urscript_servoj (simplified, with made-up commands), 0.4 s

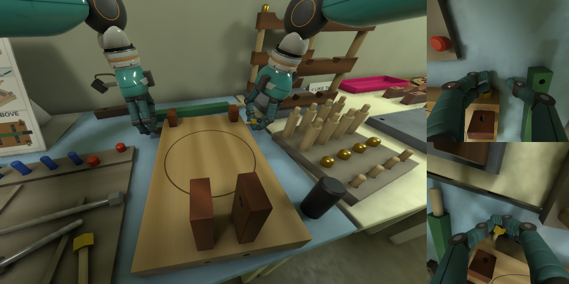R joints 78 44 -77 80 82 -64 -161, 550 -117 26, 13 18 -97, -82 -53 -21, 2, tips 0 -13 145, 12 -4 142, -12 17 146. L joints 66 43 -56 81 73 -85 -125, 525 168 28, 1 -8 -100, 99 15 0, 27, tips 0 22 145, 12 -21 146, -12 -22 146. Torso joints 480. Base. Head 0 40. Camera 193 0 244, 77 0 -64, 0 -100 0
right: servoj([1.3640, 0.7726, -1.3370, 1.3992, 1.4377, -1.1184, -2.8177])
right: rq_move(251)
right: set_thumb([0.000, -0.013, 0.145])
right: set_index([0.012, -0.004, 0.142])
right: set_middle([-0.012, 0.017, 0.146])
left: servoj([1.1597, 0.7543, -0.9819, 1.4068, 1.2751, -1.4852, -2.1851])
left: rq_move(201)
left: set_thumb([0.000, 0.022, 0.145])
left: set_index([0.012, -0.021, 0.146])
left: set_middle([-0.012, -0.022, 0.146])
set_torso([0.480])
set_base([0.000, 0.000, 0.0000])
set_head([0.0010, 0.6974])

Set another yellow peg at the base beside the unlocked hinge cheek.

right: servoj([1.3626, 0.7737, -1.3362, 1.4031, 1.4380, -1.1167, -2.8167])
right: rq_move(212)
right: set_thumb([0.000, -0.022, 0.145])
right: set_index([0.012, 0.018, 0.145])
right: set_middle([-0.012, 0.027, 0.147])
left: set_index([0.012, -0.022, 0.146])
set_base([0.000, 0.000, -0.0003])
set_head([0.0021, 0.6968])
